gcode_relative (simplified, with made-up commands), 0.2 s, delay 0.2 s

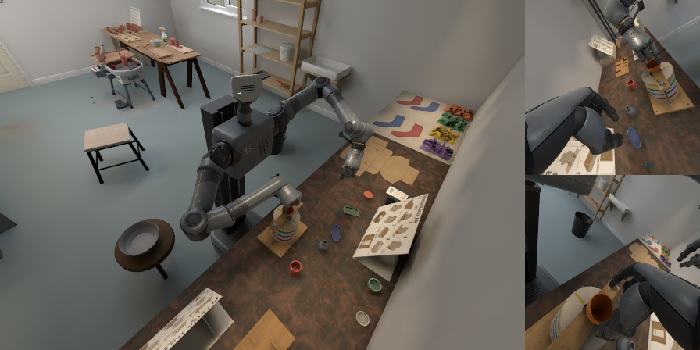R 385 -54 1005, -1 -1 -100, -19 98 -1, 48, tips 16 2 124, 27 90 125, 6 43 75, -13 40 66. L 512 220 1097, 1 0 -100, -34 94 0, 11, tips 17 -27 123, 25 -66 125, 6 -44 75, -13 -40 66. Base. Camera 659 -635 1859, -42 55 -72, 77 64 4

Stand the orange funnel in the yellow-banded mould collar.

T1 G91 G1 X30.9 Y-41.5 Z7.7 A-0.1 B-0.3 C-8.4 S48.2
